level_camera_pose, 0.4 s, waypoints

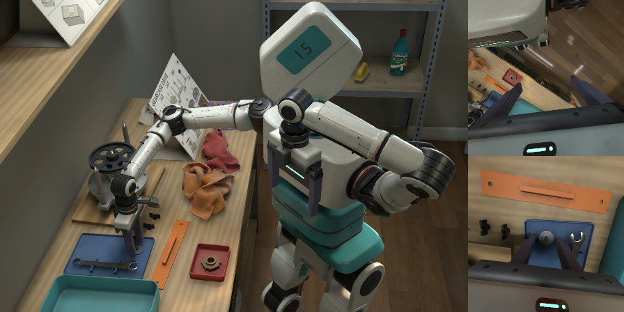R -376 1303 1241, 0 100 0, -22 0 -98, 54. L 107 883 990, 0 100 0, 60 0 -80, 128. Base. Camera 1330, -3 61 80, 100 4 0
R406826560500600500478500402054 L527721497500600500560500420128 B500500500

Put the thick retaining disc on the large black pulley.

R406829560
